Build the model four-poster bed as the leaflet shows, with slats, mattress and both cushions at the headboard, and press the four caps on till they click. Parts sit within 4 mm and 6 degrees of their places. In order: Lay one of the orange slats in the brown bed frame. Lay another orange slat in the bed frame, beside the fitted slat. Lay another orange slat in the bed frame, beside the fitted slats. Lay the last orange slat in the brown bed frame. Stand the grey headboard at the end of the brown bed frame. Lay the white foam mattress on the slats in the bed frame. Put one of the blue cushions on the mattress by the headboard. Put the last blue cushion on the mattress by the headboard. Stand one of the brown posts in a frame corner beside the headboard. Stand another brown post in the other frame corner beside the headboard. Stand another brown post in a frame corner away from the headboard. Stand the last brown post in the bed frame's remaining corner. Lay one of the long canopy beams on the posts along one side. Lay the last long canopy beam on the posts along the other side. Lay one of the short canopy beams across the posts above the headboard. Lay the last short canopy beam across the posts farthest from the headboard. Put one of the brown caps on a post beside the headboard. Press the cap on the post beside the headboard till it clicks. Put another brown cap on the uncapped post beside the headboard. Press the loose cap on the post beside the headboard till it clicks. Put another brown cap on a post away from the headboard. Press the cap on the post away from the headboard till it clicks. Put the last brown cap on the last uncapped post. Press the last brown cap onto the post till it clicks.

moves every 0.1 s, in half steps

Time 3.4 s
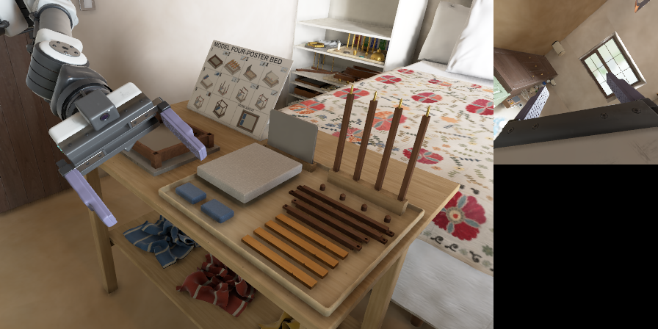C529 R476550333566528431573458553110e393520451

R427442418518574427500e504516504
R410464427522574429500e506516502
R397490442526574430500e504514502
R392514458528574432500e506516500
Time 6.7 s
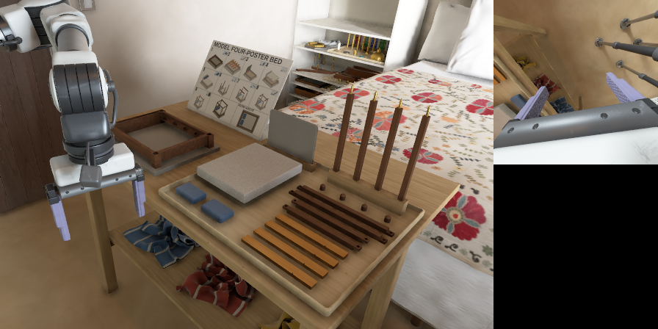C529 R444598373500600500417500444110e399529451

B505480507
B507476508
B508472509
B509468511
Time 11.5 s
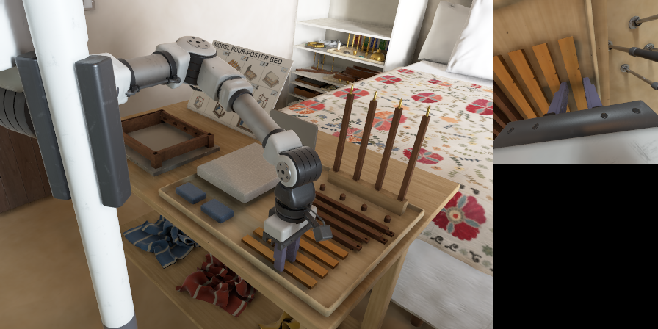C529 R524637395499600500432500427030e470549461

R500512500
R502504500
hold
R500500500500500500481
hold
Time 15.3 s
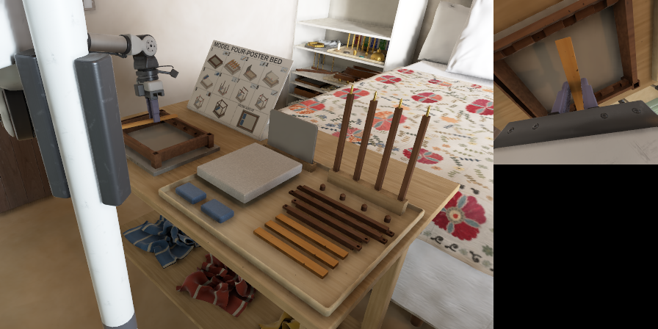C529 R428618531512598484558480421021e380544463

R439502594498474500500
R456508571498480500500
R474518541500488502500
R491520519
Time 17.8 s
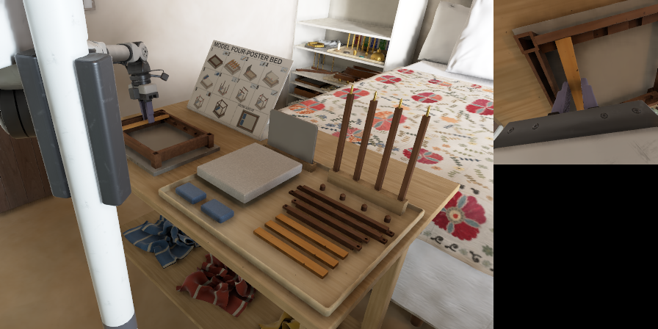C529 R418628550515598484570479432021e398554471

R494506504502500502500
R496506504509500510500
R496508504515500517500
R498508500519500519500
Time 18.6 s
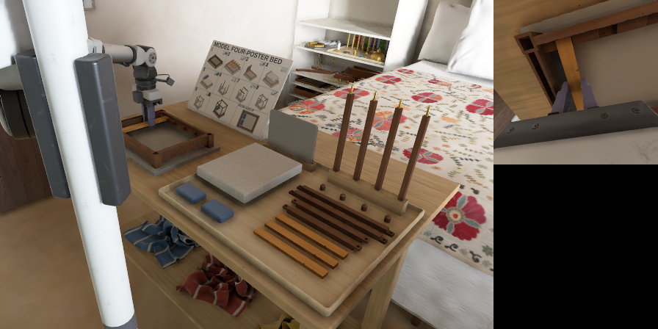C529 R418630550500600499572499431021e389549468

R498500500500500500500
hold
R500500500500500500510
R500500500500500500509
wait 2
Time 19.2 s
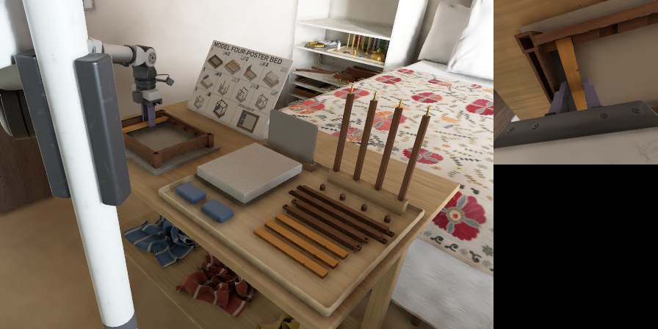C529 R418630550500600499572499431028e389549468

hold
hold
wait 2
R502474496500502500500
R507452490500504500500
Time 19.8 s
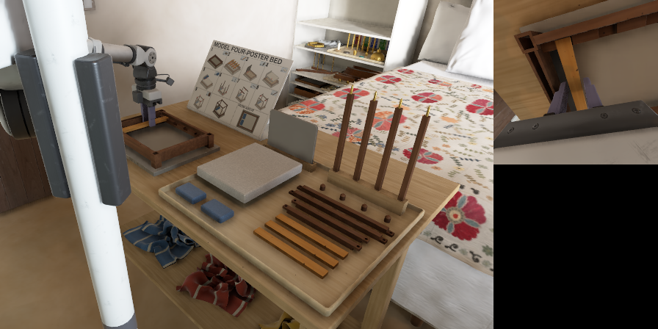C529 R418630550500600498572499431030e389548468

R528448462500512500500
R554468431500520500500
R571484406500528500500
R578496396500530500500
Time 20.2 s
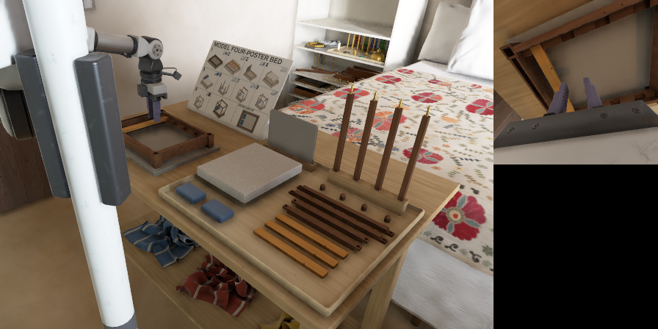C529 R427621538499600499562500422030e381539464

R582500391498532500500
R584502391498532500500
R584502389498532500500
R584504389498532498500
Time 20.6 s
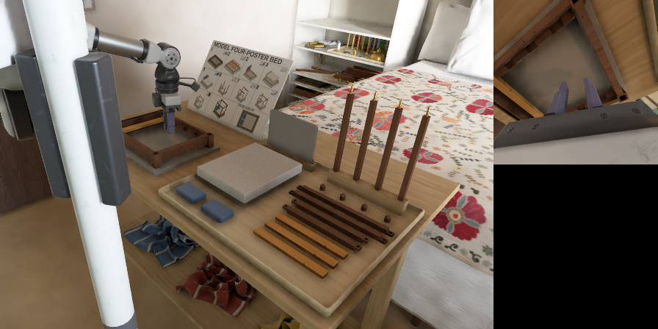C529 R442621519499600499546500411030e378534461

R584502391498534498500
R584502391498534500500
R584502391500532500500
R584502391500532498500
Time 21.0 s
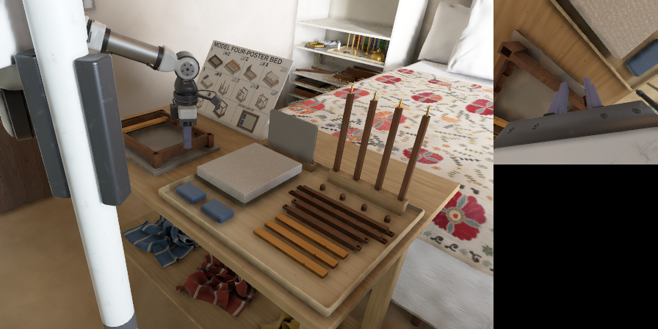C529 R461621493499600500521500402030e382531463

R582502391498532498500
R582502391498532500500
R582502391498532500500
R582500391500532500500
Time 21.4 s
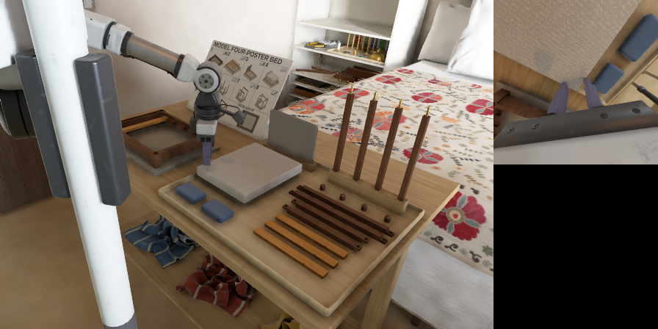C529 R479621471499600500498500400030e394531468

R582500391500532500500
R582500391500532500500
R584502391498532498500
R584502393498532498500
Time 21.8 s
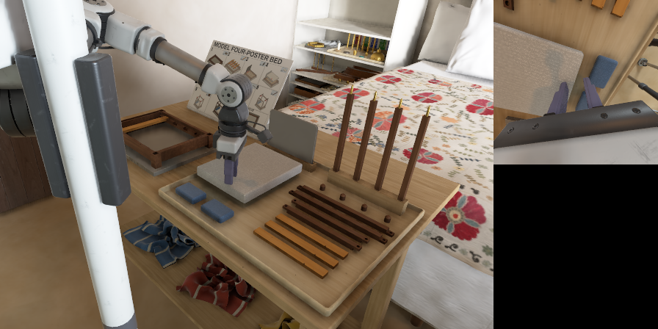C529 R493621451499600500478500403030e414532473

R582502393500532500500
R582502391500532500500
R582504391500532498500
R582506393498532498500
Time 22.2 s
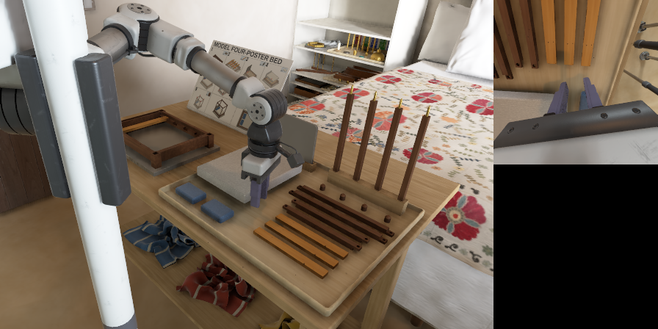C529 R511622429499600500456500410030e440535472

R580506393498532500500
R577506400500530500500
R560504421500524498500
R541502446500516498500
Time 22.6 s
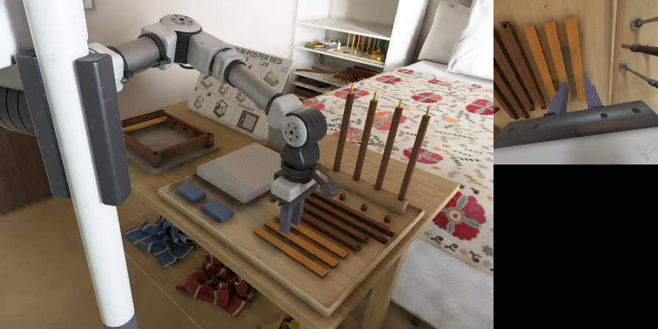C529 R528623406499600500436499423030e463539464

R524502471500510498500
R513502485
R506500494
hold
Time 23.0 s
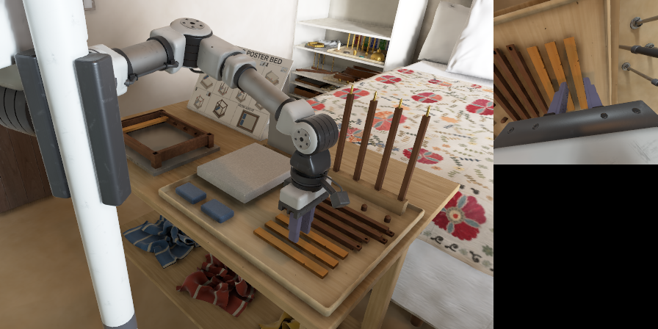C529 R531624402499600500432500426030e468540461

hold
hold
R500524502
R500550502
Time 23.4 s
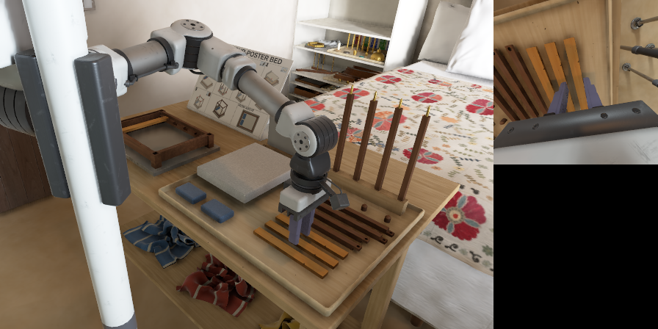C529 R531626402500600500432500426030e468540461

R500564500498502502500
R500558500
R500544500
R498530500
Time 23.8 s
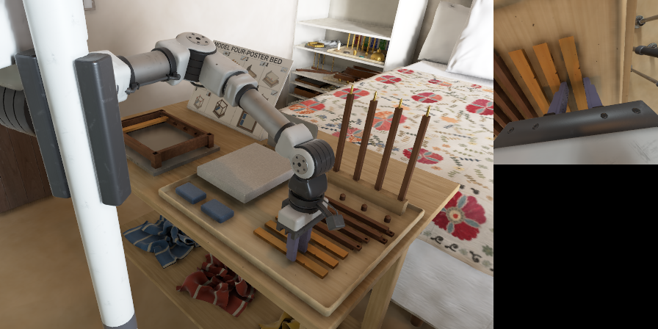C529 R531637402499600500432499427030e470547461

R500514500
R500506500
hold
R500500500500500500481
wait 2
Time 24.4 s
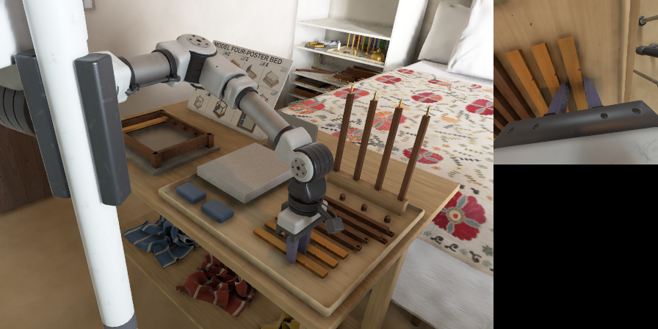C529 R531638402499600500432499427030e470548461

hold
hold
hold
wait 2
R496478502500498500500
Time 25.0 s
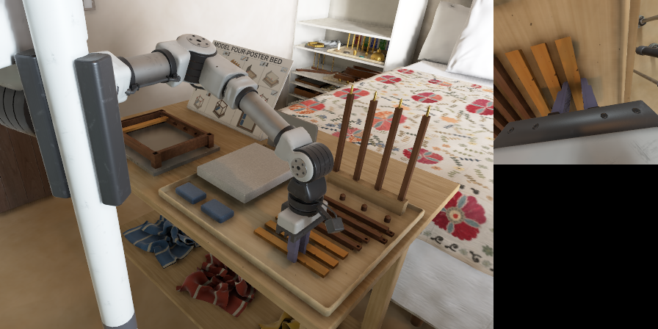C529 R531638402499600500432499427021e470548461

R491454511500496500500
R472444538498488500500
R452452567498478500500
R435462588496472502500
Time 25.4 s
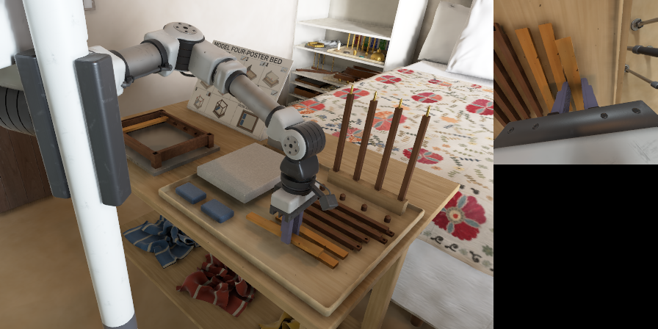C529 R528630407499600499436499423022e460542466

R427468596494470502500
R426474602494468502500
R424476602496468502500
R423482600496468504500
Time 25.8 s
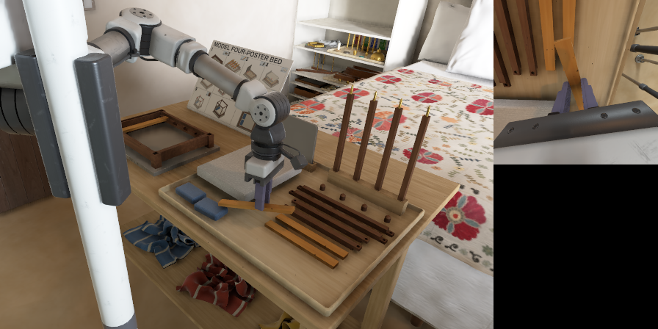C529 R511623430499600494457495410021e434536473

R424488602496466504500
R424494602494466502500
R424496602494466502500
R424496602496468502500
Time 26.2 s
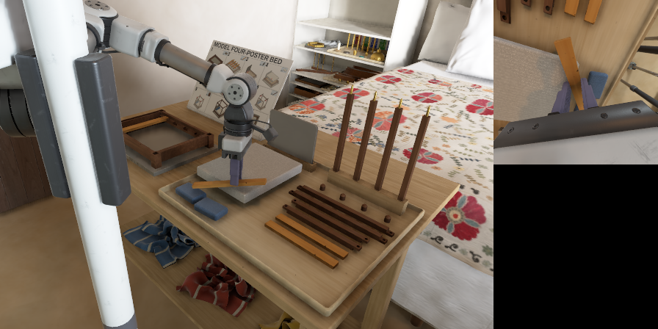C529 R497621448499600491477491403021e410534472

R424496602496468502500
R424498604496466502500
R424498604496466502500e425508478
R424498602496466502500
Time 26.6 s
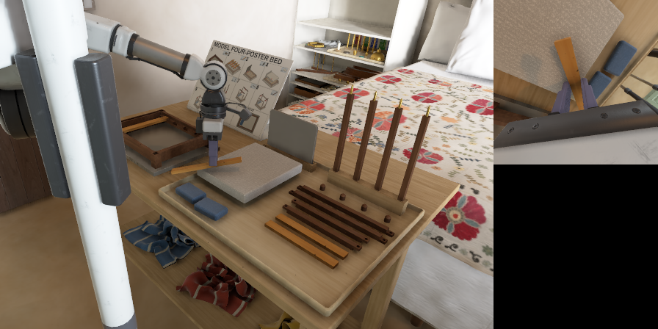C529 R481620469501599487501487401021e393534468

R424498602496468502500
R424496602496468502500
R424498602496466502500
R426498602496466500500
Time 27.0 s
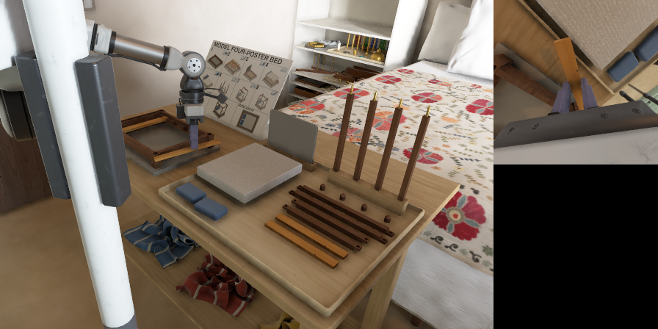C529 R465620490503599484525484404021e383536464

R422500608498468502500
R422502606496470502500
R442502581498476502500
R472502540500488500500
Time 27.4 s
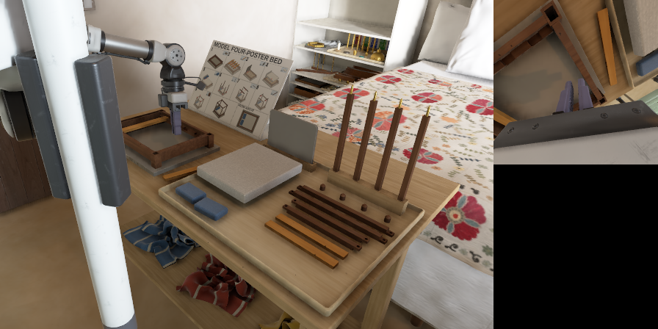C529 R448620513506598482548481415011e381539464

hold
hold
R515500483504498502500
R532498464508496504519
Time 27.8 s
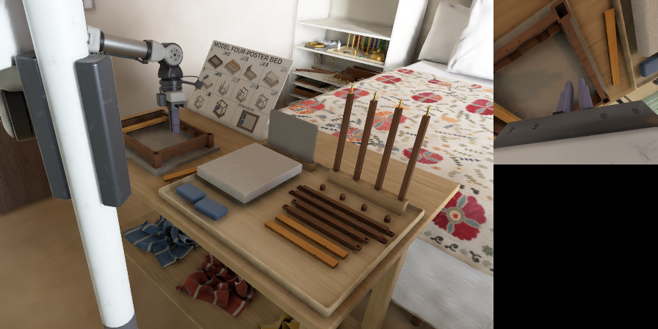C529 R447620514507598482550481415011e380539463

R553498441512492505500
R566500426516490507500
R570510424516492507500
R562520432514492507500
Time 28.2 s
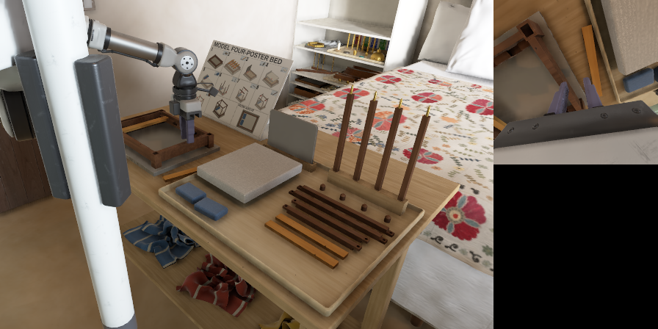C529 R461620500502600494555493417030e383532464

R545522449510494505500
R528518466506496502500
R515512483504498500500
R508508492
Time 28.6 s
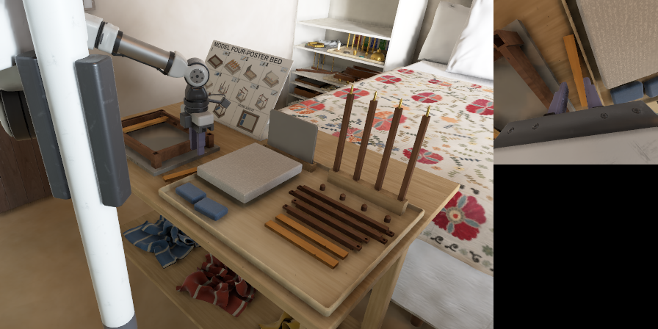C529 R467624492500600500558500419030e388531466

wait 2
R500500500
hold
R500504500
R500526500
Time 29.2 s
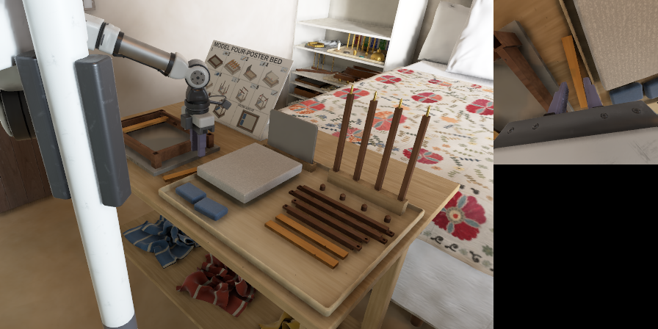C529 R468625492500600500558500419030e388532466

R500548500500498502500
R500560500
R500558500
R500546500
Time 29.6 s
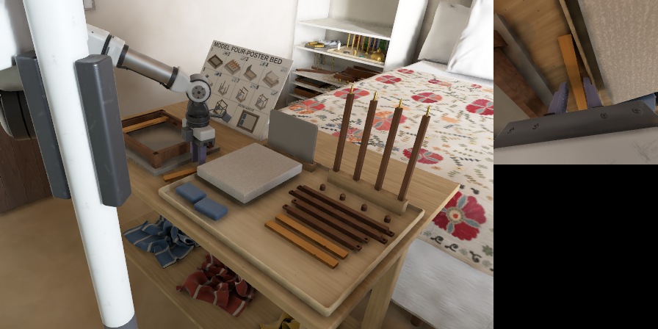C529 R468636492499600500559500419030e390538468

R500530500
R500514500
hold
hold
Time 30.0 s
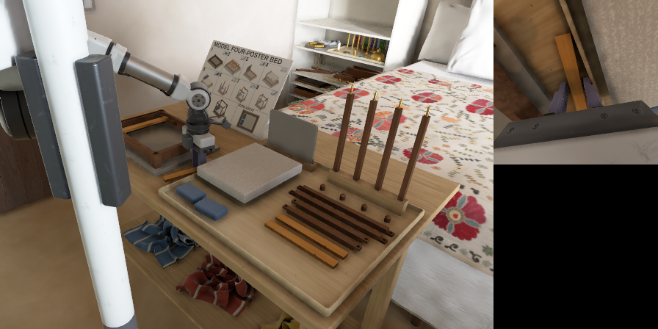C529 R468640491499600500559500419030e391540468

R500500500500500500481
hold
hold
hold
hold
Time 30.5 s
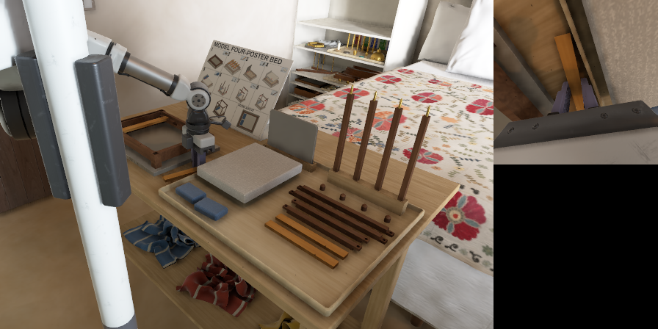C529 R468640492499600500559500419021e391540468

hold
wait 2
R500470500
R496438504
R483410519498498498500
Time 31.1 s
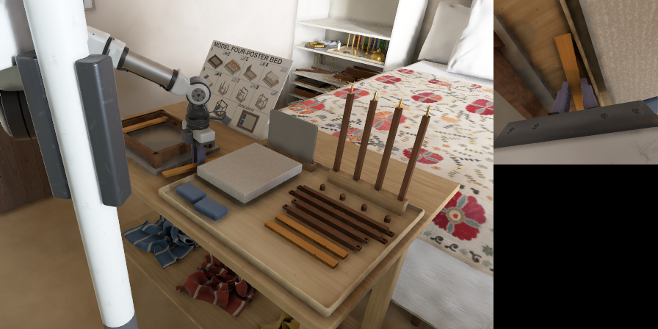C529 R468634492499600500559500419021e390536467

R468404536496494498500
R449424559494492496500
R434456578492492494500
R423484592491490490500
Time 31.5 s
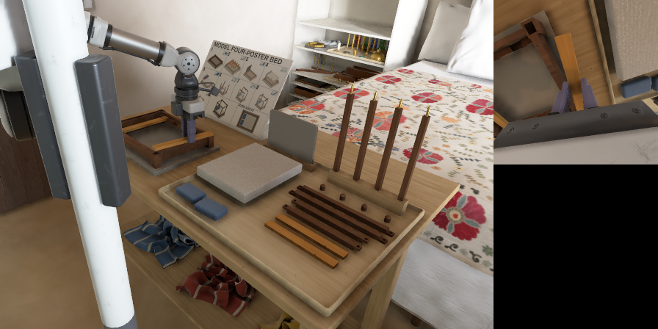C529 R460619501501600497562497422021e382531463

R417498601491488490500
R416504603491488490500
R415506601491490490500
R415504599491490490500
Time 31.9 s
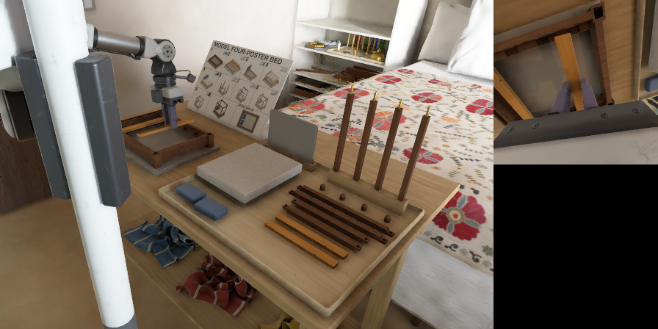C529 R441619524510599489568485428021e378538462

R421506593494490492500
R444512567496492496500
R470520538498496498500
R489518517500498500500
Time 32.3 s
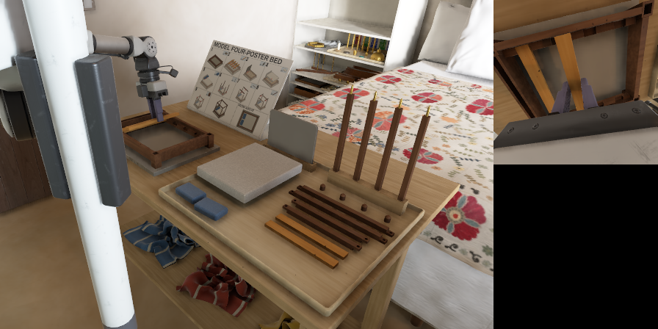C529 R429621538515598486571479433021e383545465

R498514506
hold
hold
R500500500
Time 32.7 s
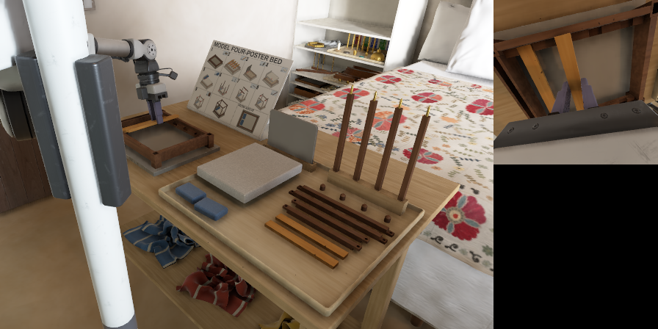C529 R428623538515598486571479433021e384546466

hold
R500502500
R500514500498500500500
R500524500
R500526500
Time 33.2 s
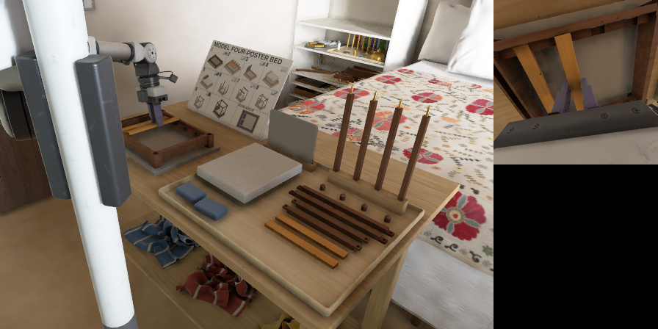C529 R428625538515598485571479433021e384548466

R498520500
R496512502
R494506506500500502500
R496506504507500510500
